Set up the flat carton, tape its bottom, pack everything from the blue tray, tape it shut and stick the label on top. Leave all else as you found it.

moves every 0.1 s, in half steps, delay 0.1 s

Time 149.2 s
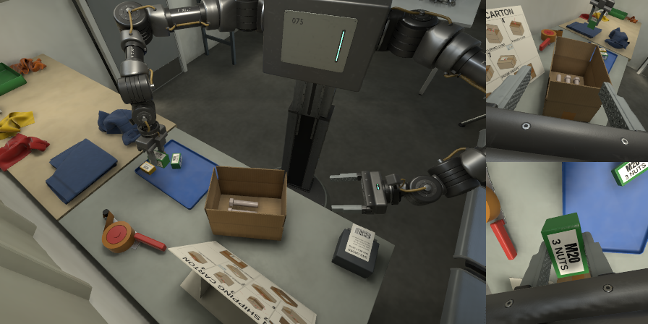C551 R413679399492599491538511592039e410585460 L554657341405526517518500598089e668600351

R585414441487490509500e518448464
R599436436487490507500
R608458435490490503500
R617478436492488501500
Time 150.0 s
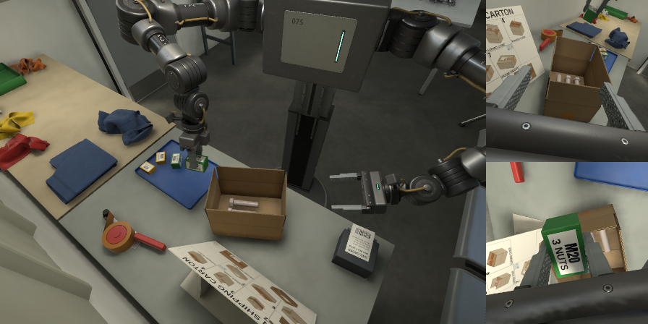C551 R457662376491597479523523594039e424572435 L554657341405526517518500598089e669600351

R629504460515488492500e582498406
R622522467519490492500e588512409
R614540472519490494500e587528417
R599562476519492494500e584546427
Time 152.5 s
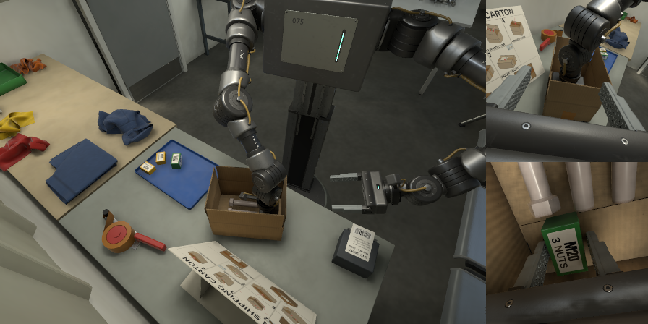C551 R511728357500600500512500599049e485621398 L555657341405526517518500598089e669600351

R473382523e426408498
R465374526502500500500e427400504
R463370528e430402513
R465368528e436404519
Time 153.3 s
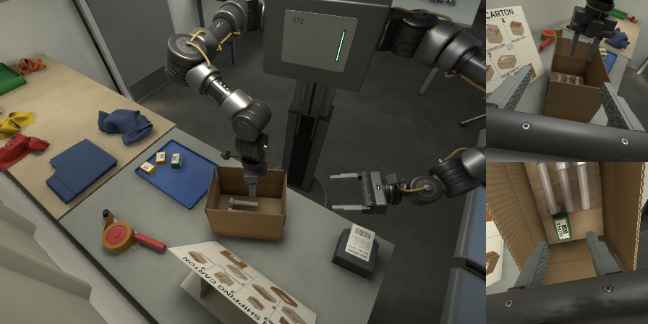C551 R497680365499600497508503600049e456584403 L555657341405526517518500598089e668600351

R377490561483442512504
R376502569484442516500
R377502573488442521500e409486601
R385506578496442522500e421488602
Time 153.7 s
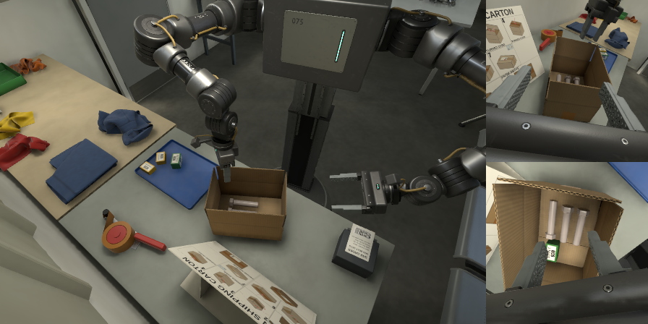C551 R473677377494598483469514594053e434579420 L554657341405526517518500598089e669600351

R389508581502442522503e431494603
R392518585508442521500e436516606
R396528587512444517500e439530616
R399540594517444514500e447546619
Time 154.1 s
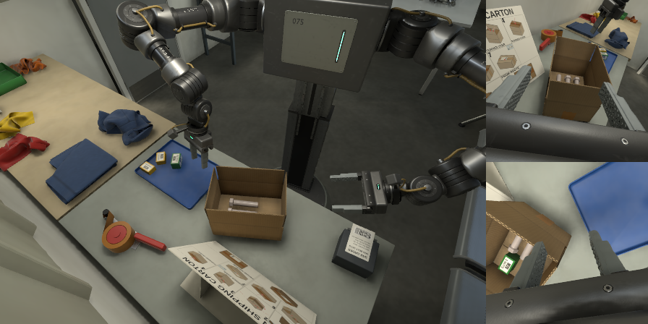C551 R449679393488597479432507573056e418579442 L555657341405526517518500598089e669600351

R403548596519444512503e458550614
R411556595519444506500
R419566596520444500500
R428572593521446494500
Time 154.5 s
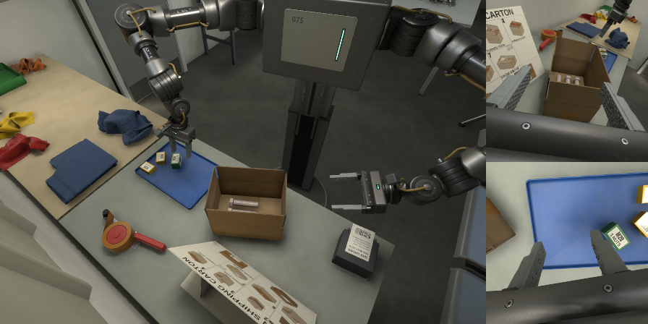C551 R429689412487598486409494541059e409588465 L554657341405526517518500598089e668600351

R432574589519448492503e494548574
R438576586515452488500
R445574581513456487500
R464548552507470493500
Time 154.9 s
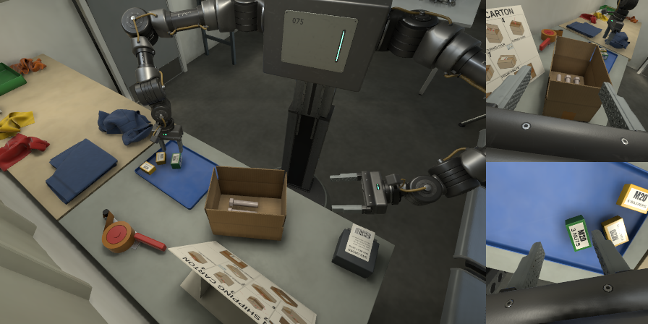C551 R414704431496600497400496504062e407597480 L555658341405526517518500598089e669600351

hold
R502500500500498500500
hold
hold
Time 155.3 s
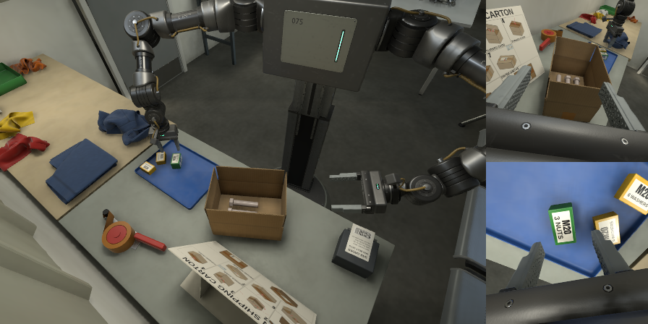C551 R409711438500600500400500491062e407599483 L554657341405526517518500598089e669600351

hold
R502534502500508500500
R506570503500514500500e506544481
R506586503500512500500e509556475
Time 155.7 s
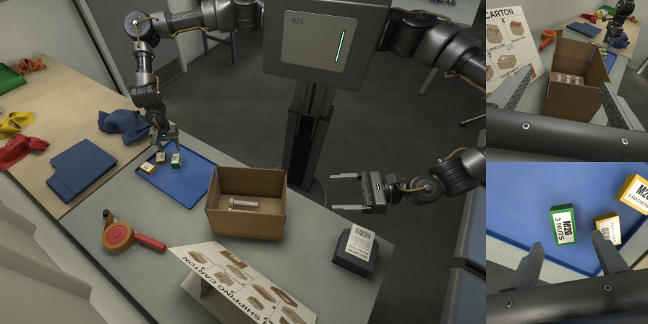C551 R410713437500600500400500493062e407600482 L555657341405526517518500598089e669600351

R502580500500506500500e511554477
R500562500e510542479
R500542502
R500520500
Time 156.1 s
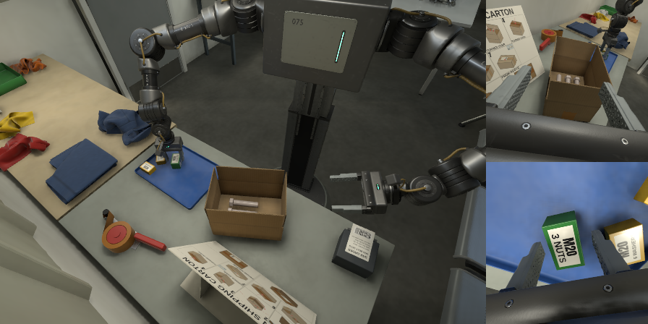C551 R410729438500600501400500499062e409611477 L555657341405526517517500598089e669600351

R502508502
hold
R500500500500500500460
R500500500500500500460
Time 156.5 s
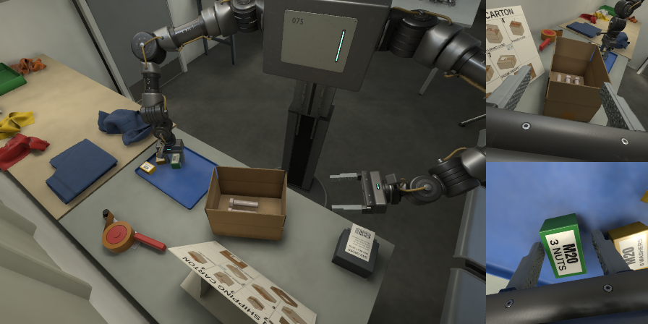C551 R411732438500600500400500499062e410613476 L555657341405526517518500598089e669600351

R500500500500500500460
R500498500500500500460
R500498500500500500490
R500498500500500500490
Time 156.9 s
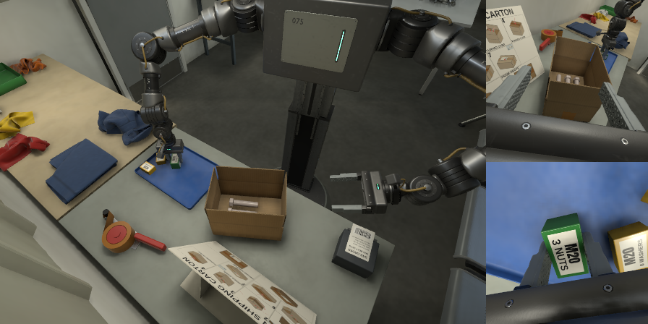C551 R410732438500600500400500499039e410613476 L554657341405526517518500598089e669600351

R500498500500500500490
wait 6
R502498500
R502496500
hold
hold
hold
R500466500
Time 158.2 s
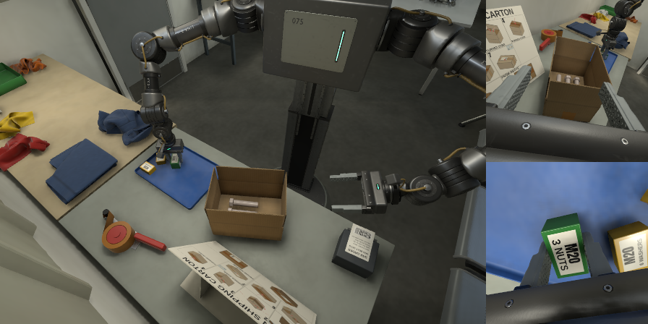C551 R411731438500600500400500499039e410613476 L555657341405526517518500598089e669600351

R500428498
R505396492498504502500
R512382485498508504500
R519372474495516506500
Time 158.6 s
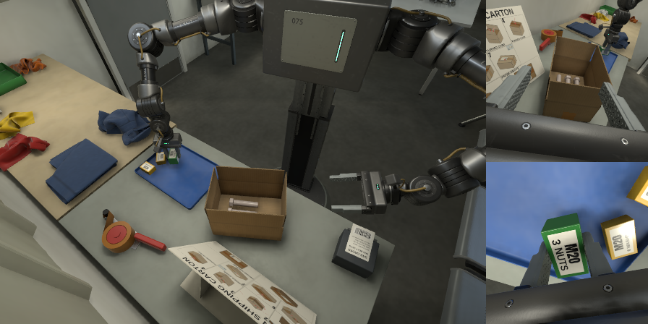C551 R411719437500600499400500500039e408606481 L554657341405526517518500598089e668600351

R526370461495522506500e495444510
R531372455493524505500e496444496
R531374451493524507500
R538378446491528507500
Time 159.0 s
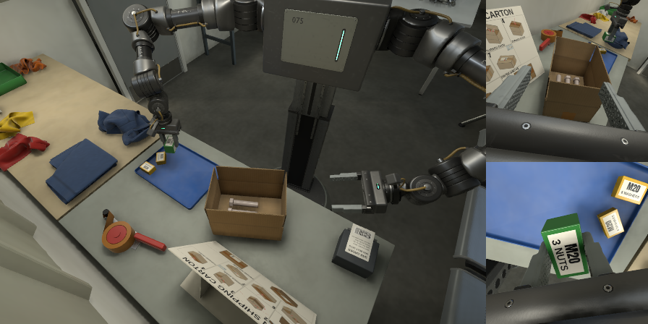C551 R416693430495600495401496513039e406594485 L554657341405526517518500598089e668600351

R547388437489532507500e504442448
R558404426485540504500e510432425
R567420415481546504500e518424407
R580442406480550498500e525444394
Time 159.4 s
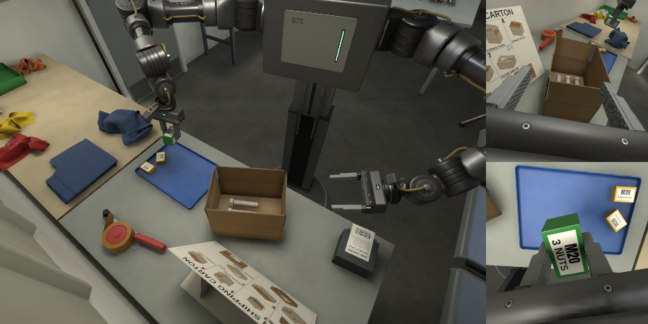C551 R425670418489599489407494536039e407582476 L554657341405526517518500598089e669600351

R591462403481552494500e530466387
R599482404483556488500e542480376
R605494407486556484500e547488378
R610498409490556479500e557494381
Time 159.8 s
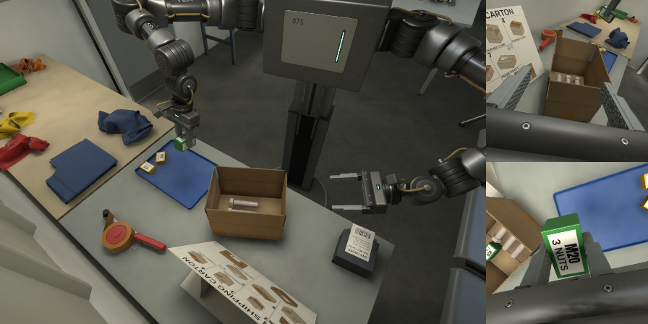C551 R443662399486597480427503568039e414573453 L555657341405526517518500598089e669600351

R612500415494556477500e562498390
R617498420502558478500e579486386
R618502428508556479500e592482389
R616516432512554483500
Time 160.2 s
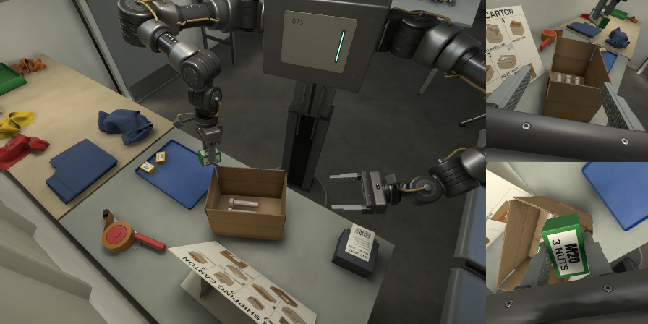C551 R467662381493598482461514591039e428572429 L554657341405526517518500598089e669600351

R609536441514550485500
R598558452515546490500
R586574463517542492500
R571590477513530495500
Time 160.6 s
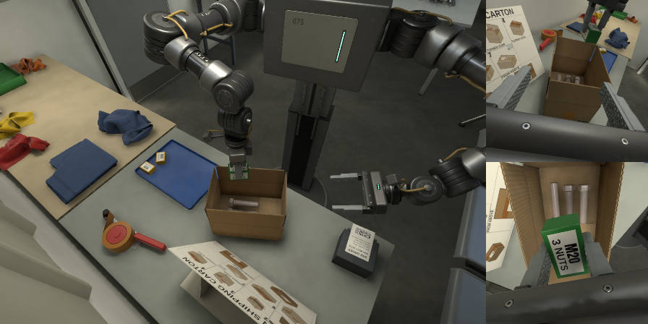C551 R490669369498600494498506600039e448577409 L555657341405526517518500598089e669600351

R557602492506516497500e554576464
R544614507
R535616514
R531612515
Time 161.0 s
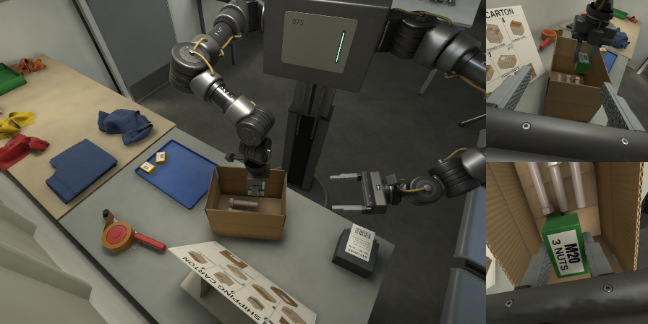C551 R504693367500600501513499599039e462598400 L555657341405526517518500598089e669600351

R533606516
R533598516
R531594515
R519586510
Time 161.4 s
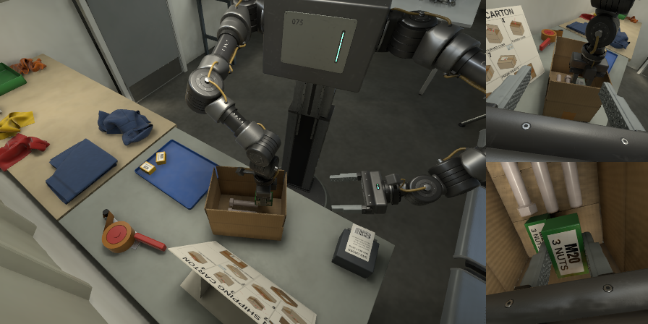C551 R511715370500600501512499599039e470614400 L555657341405526517518500598089e669600351

R508576505
R502554502
R500534502498500500510
R498516500
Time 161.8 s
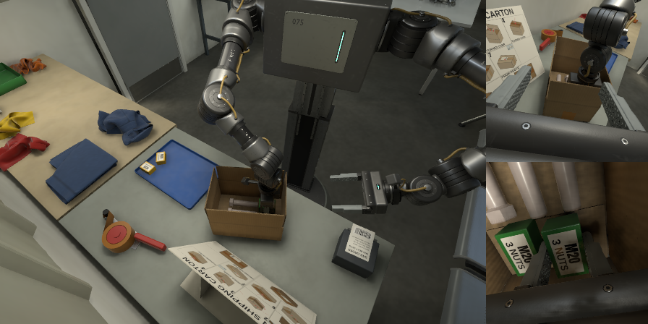C551 R513728371500600501512499599039e474622401 L555657341405526517518500598089e669600351

hold
hold
hold
hold
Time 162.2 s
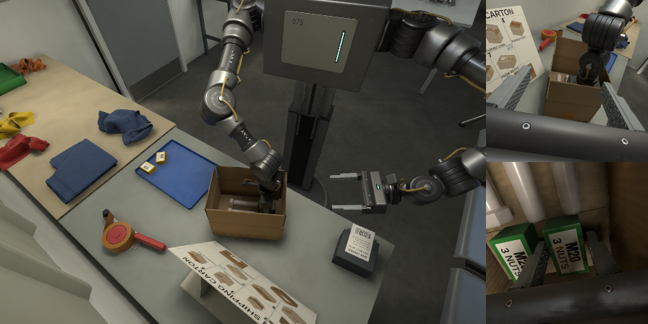C551 R513730371500600500512500599049e474624402 L555657341405526517518500598089e669600351

hold
hold
R500500502
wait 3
R498464500
R494426497
R483398492
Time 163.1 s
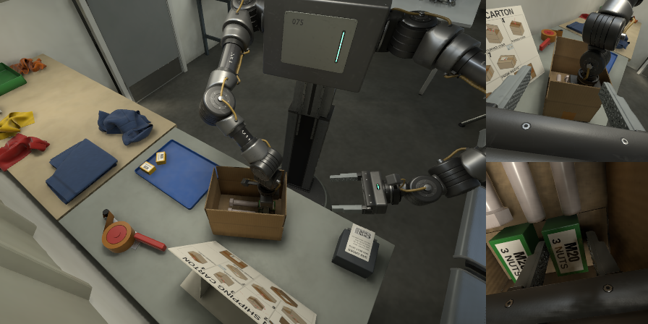C551 R513728371500600500512500599049e473623401 L555657341405526517518500598089e669600351

R471390489e460418494
R463382486e458408498
R461378486502500500500
R461374486
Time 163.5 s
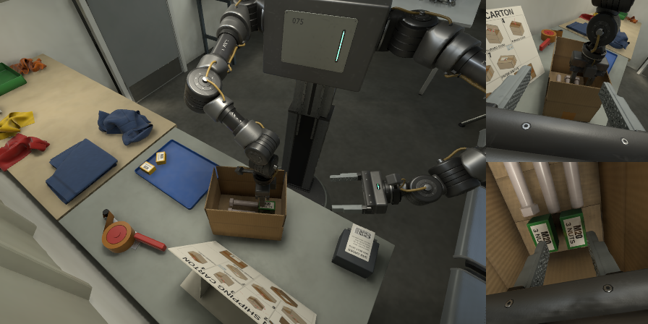C551 R508706369500600499512501599049e465606400 L555657341405526517518500598089e669600351

R457374487500502500500
R442400500496508502500e449420527
R422430514492518501503e435426541
R396462531486526502500e415450561
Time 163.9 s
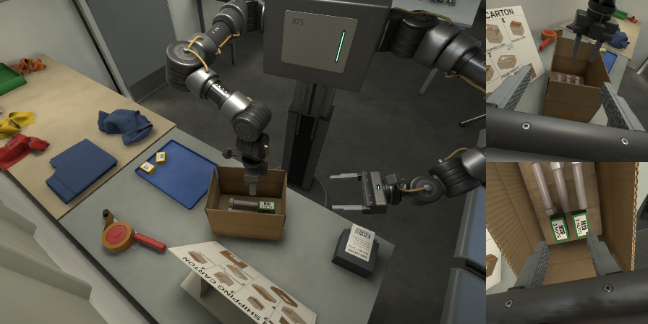C551 R498682366500600498514502599049e455589403 L555657341405526517518500598089e669600351

R380486546482534502500e395480583
R373500555482536502500e395500593
R375500557483536504500e405500598
R381502562485536504500e417506600
